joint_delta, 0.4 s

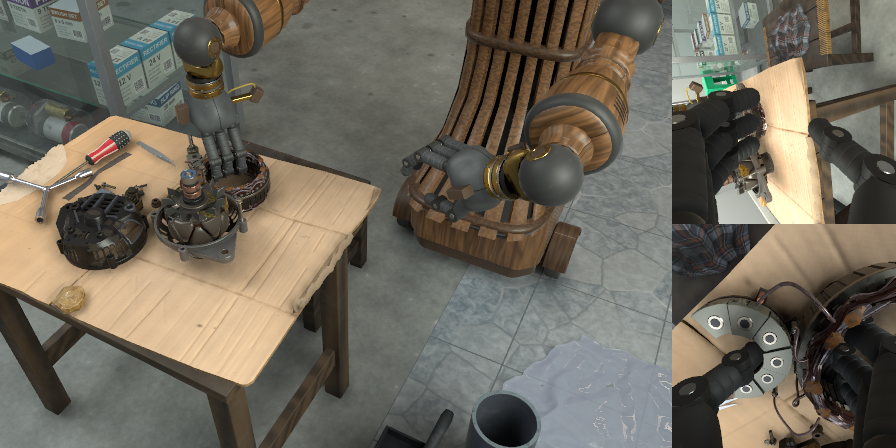R joints 17 16 74 16 -92 -63, 543 -369 523, 0 1 -100, 53 85 1, 36, tips 0 -25 145, 23 37 146, 0 29 147, -23 34 146. L joints 26 -3 60 52 -104 -104, 528 23 609, -30 -79 -54, 20 51 -84, 39, tips 0 29 145, 23 -28 146, 0 -28 147, -23 -28 146. Torso joints 582. Camera 1271 288 1242, -64 -37 -68, -48 88 -2

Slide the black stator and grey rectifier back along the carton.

R509511483508510481486t500505499i500497500m500496500r500496500 L500500499500500500501t500500501i500500500m500500500r500500500
